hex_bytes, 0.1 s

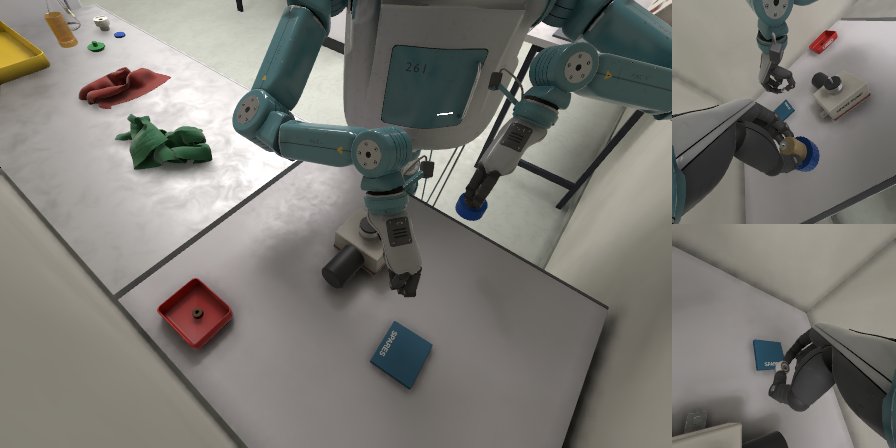R 116 513 279, 0 100 -1, 24 -1 -97, 5, tips 18 32 106, 18 61 108, 7 44 63. L 277 447 425, 0 100 0, 59 0 81, 25, tips 17 -26 125, 24 -66 125, 7 -66 125. Base. Camera 622, 3 79 61, 100 -3 0

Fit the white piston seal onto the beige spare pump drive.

8036F77CF800800800FFF800800800800800800800800800800800800800800800E4F800800800800800800800800800800800800
